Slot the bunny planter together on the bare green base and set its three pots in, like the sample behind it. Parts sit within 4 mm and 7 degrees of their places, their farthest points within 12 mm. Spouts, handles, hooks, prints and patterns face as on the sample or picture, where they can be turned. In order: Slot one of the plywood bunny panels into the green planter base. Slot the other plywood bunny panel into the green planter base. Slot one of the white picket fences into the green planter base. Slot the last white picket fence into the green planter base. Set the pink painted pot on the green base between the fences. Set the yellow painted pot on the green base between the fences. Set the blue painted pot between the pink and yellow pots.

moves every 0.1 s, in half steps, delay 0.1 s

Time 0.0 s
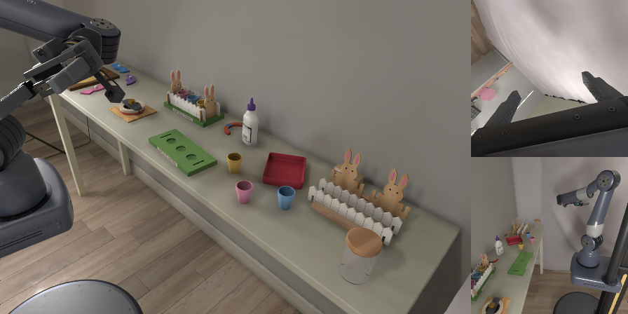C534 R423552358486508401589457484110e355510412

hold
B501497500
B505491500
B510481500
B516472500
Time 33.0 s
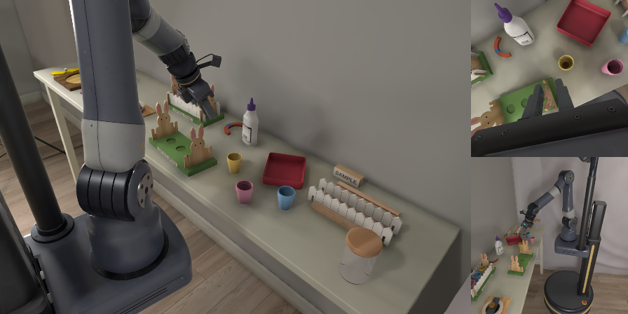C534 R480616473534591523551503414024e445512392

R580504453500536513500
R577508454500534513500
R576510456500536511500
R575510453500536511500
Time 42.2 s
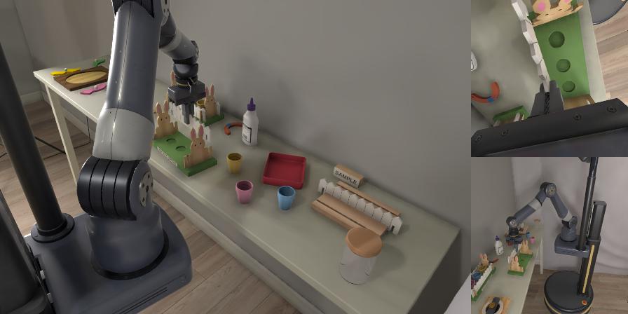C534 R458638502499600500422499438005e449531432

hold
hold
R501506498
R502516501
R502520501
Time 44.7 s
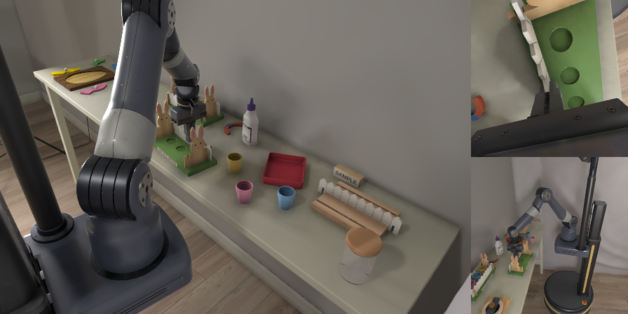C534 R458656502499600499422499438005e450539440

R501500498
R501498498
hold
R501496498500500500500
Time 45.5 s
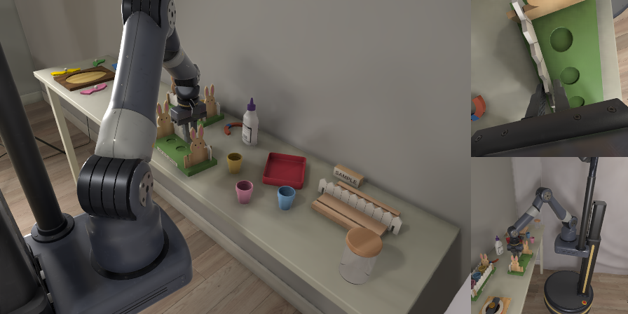C534 R458656502499600499422499438017e450538440

hold
R501480498500500500508
R501462498
R501442498
R505430493
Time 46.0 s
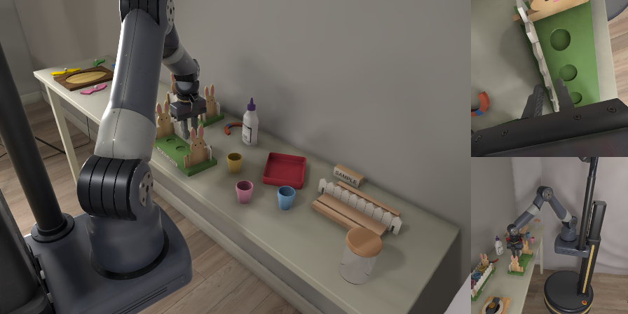C534 R458650502499600499422499438025e450536438

R526430482
R551440468
R573458455500498500500
R587470445
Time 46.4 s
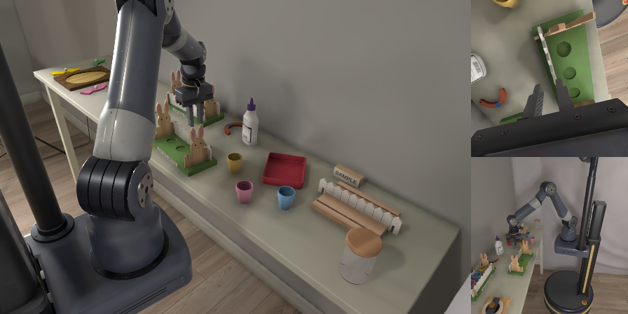C534 R466636497499600500422499437025e452529430

R595478441500498500500
R595484441500496500500
R595488441
R595490441499498497500
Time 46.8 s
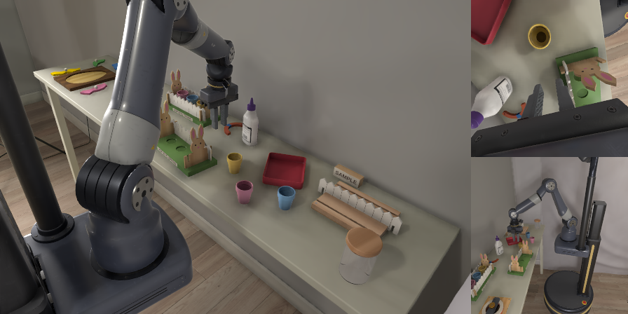C534 R486632485498600500424499436025e459525421

R596492442499498497500
R594494443
R595496441500498500500
R595498441500496500500
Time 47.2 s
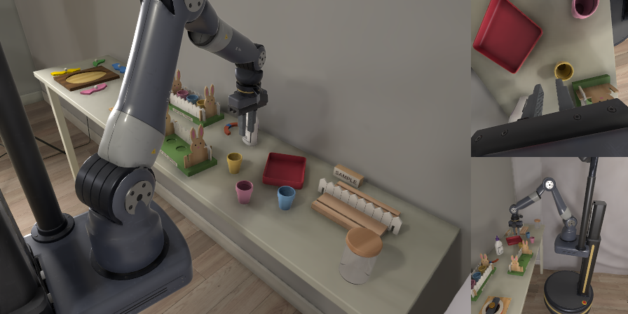C534 R505631474499600500424499435025e467524415

R595500441
R595502441499498497500
R595502441499498497500
R595504441
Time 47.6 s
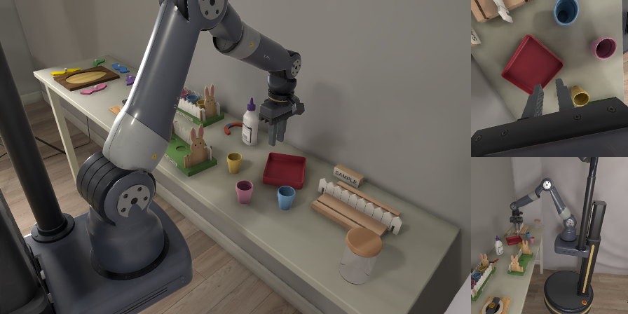C534 R529631460499600500426499433025e477525411

R595506441500498500500
R594510443500496500500
R594512443
R592516443499498497500
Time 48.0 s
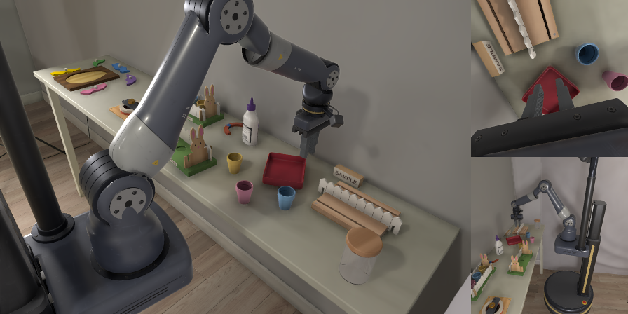C534 R549633448498600500427499431025e488530407

R587524445
R577528454501498498500
R553530467
R529528481
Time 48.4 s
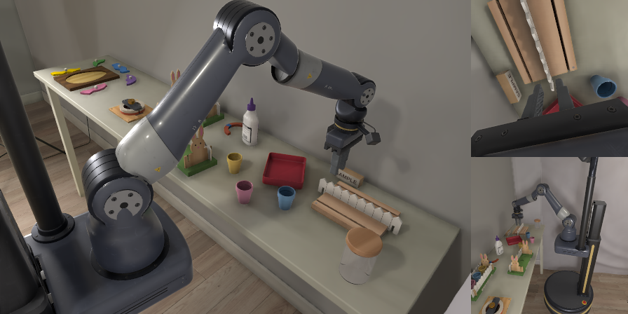C534 R568639437499600501428500430025e500538404

R512516492
hold
hold
hold
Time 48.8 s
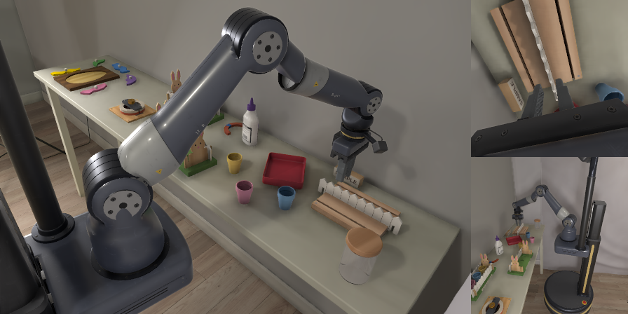C534 R570642436499600501428500430025e503541404

hold
hold
hold
R496498500
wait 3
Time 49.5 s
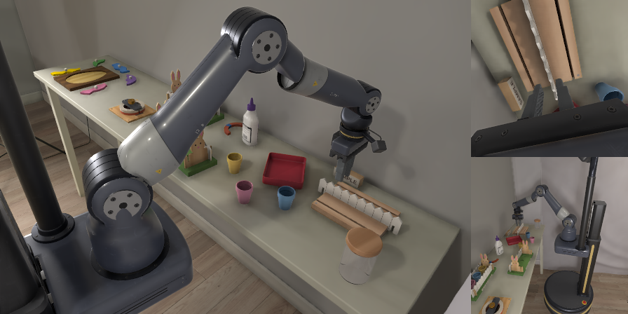C534 R570642436500600501428500430025e503541404

R511506487
R525514473
R538528456
R545540448
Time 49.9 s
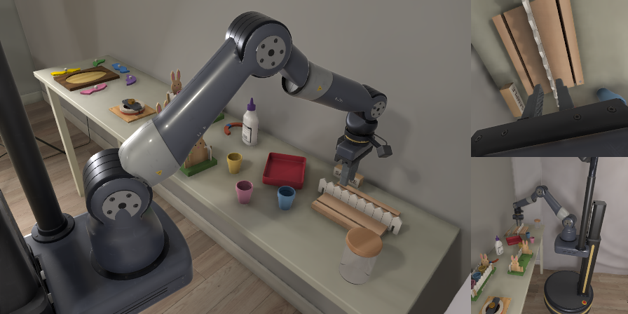C534 R574644433500600501428500430025e505543403

R536552460
R518556479
R505546491
R501532498
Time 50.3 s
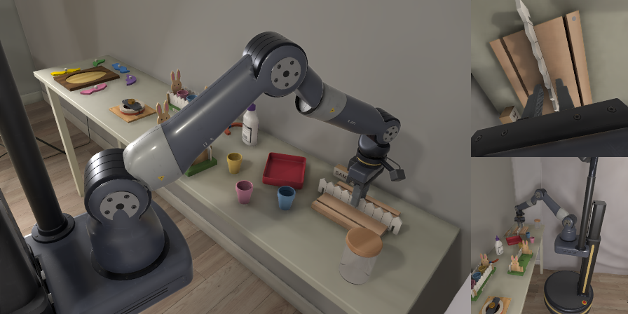C534 R580656426499600501428500431025e512550400

R498516499
hold
hold
R498496499500500500476
hold
